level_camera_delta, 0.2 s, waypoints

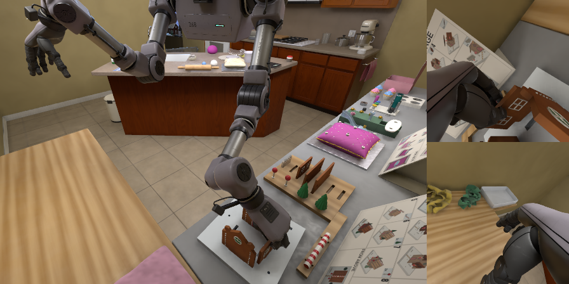R -492 172 620, -2 100 -9, -96 0 26, 96, tips 15 -12 123, 26 105 124, 5 106 125, -16 106 122, -40 102 103. L 148 531 298, 23 96 16, -64 3 76, 2, tips 15 -39 124, 21 -56 126, 5 -56 125, -12 -43 55, -28 -40 51. Base. Camera 630, -1 57 82, 100 1 0

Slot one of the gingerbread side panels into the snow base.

R500500500 L495500504499500499498t505468484i498520491m500517491r500501501l500500500 B500500500
